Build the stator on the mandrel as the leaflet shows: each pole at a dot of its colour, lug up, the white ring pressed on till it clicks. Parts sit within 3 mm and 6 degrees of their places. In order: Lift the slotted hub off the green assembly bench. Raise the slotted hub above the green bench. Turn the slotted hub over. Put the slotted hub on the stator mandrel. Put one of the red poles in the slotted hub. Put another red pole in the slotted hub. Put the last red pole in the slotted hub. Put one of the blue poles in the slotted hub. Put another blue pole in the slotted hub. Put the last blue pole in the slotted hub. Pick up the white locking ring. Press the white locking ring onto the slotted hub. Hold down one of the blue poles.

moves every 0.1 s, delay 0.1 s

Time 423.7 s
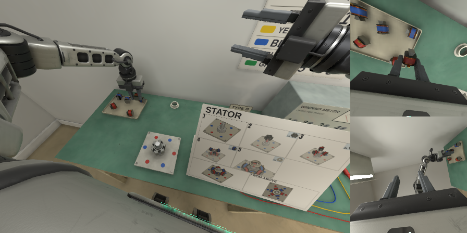C551 R533519323421500561500600500050e625515235 L451605365500600500599500489031e410523312 E518551

L523498453500516500500
L518500446500514500500
L516500445500513500500
L514500445499512500500
L512500444499512500500e493497494
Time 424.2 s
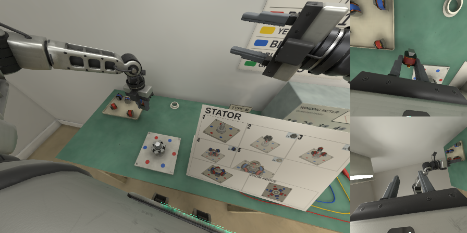C551 R533520323421500561500600500050e625516235 L463604339500600501592500461031e403522307 E518551

L512500444500511500500e495497496
L512500444500511500500e497501498
L511500444499511500500e503500502
L511500445499511500500
L512500446499511500500
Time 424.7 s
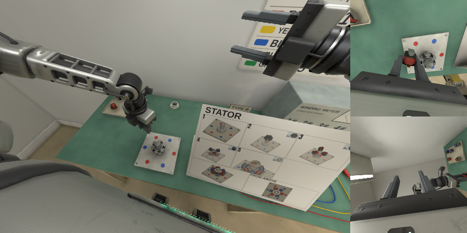C551 R533519323421500561500600500050e625515235 L469604308500600501582501442031e403521307 E518551

L510506455499509500500
L506514472499506500500
L503518486
L501514495500501499500
L500509500
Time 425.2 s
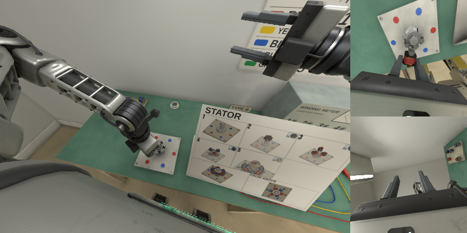C551 R533520323421500561500600499050e625515235 L473610291500600500574500433031e410527312 E518551

L500505501500500500500
L500502500e498505499
L500501500e498507498
Le498506498
hold
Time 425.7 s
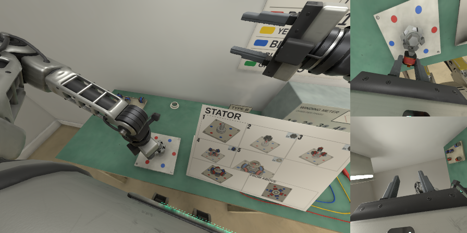C551 R533519323421500561500600500050e625515235 L473612291500600500574500433031e409529311 E518551

hold
hold
L500502500
L500504500
L500506500
L500507500
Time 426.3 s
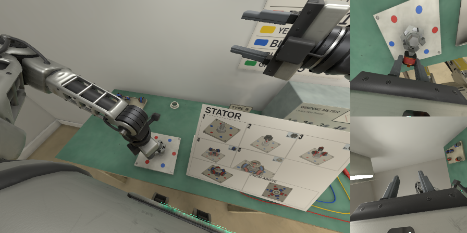C551 R533519323421500561500600500050e625515235 L473613291500600500574500433031e409530311 E518551

L500507500
L500506500
L500504500
hold
hold
